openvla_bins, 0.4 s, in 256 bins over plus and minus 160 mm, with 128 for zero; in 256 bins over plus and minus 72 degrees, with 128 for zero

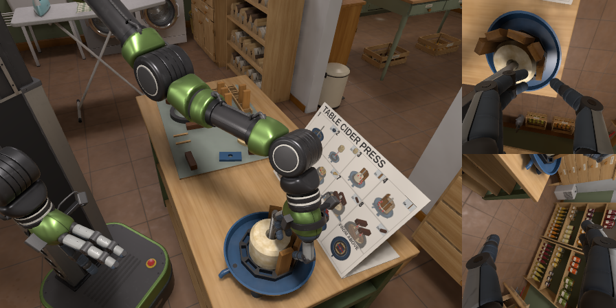R -252 214 587, 71 67 22, 60 -41 -69, 126, tips 0 -75 146, 12 74 147, -12 74 147. L 130 195 653, -5 66 75, 39 70 -60, 34, tips 0 26 145, 12 -25 146, -12 -25 146. Base. Camera 773, 1 -74 -67

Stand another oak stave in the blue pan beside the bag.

128 128 128 128 128 128 255 128 128 128 128 128 128 128 128 128 119 74 141 127 128 128 72 128 128 129 128 128 128 128 128 128 128 128 128
